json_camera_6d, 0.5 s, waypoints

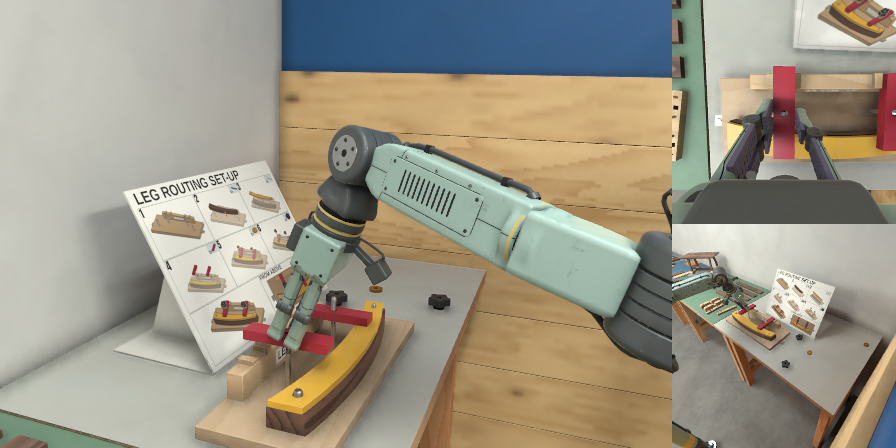R -56 133 784, -37 86 34, 36 -21 91, 27. Base. Camera 424, 2 -97 -23
{"arm": {"position": [-0.056, 0.133, 0.784], "rotation": [-0.856, -0.463, 0.229, 0.356, -0.207, 0.911], "gripper": 0.027}, "base": [0.000, 0.000, 0.000]}

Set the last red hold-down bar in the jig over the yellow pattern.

{"arm": {"position": [-0.057, 0.155, 0.789], "rotation": [-0.856, -0.463, 0.229, 0.356, -0.206, 0.912], "gripper": 0.018}, "base": [0.000, 0.000, 0.000]}
